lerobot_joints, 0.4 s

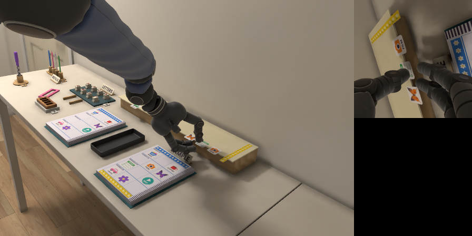R joints 95 50 -123 101 -35 -38 -33, 927 -375 17, 68 -11 -73, -69 24 -68, 10, tips 0 -17 177, 15 16 178, -15 16 178. Torso joints 788. Camera 380 -1062 530, 51 74 -44, 84 -55 5
{"j1.pos": 95.2, "j2.pos": 49.7, "j3.pos": -122.5, "j4.pos": 101.3, "j5.pos": -34.9, "j6.pos": -38.2, "j7.pos": -33.2, "grip.pos": 7, "thumb_x.pos": 0.0, "thumb_y.pos": -17.3, "thumb_z.pos": 176.6, "index_x.pos": 15.2, "index_y.pos": 15.7, "index_z.pos": 178.1, "middle_x.pos": -15.2, "middle_y.pos": 15.6, "middle_z.pos": 178.1, "t1.pos": 788.3}

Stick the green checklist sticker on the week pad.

{"j1.pos": 95.0, "j2.pos": 49.9, "j3.pos": -122.5, "j4.pos": 100.8, "j5.pos": -33.7, "j6.pos": -38.0, "j7.pos": -34.0, "grip.pos": 7, "thumb_x.pos": 0.0, "thumb_y.pos": -17.5, "thumb_z.pos": 176.7, "index_x.pos": 15.2, "index_y.pos": 15.4, "index_z.pos": 178.3, "middle_x.pos": -15.2, "middle_y.pos": 15.8, "middle_z.pos": 178.4, "t1.pos": 788.3}
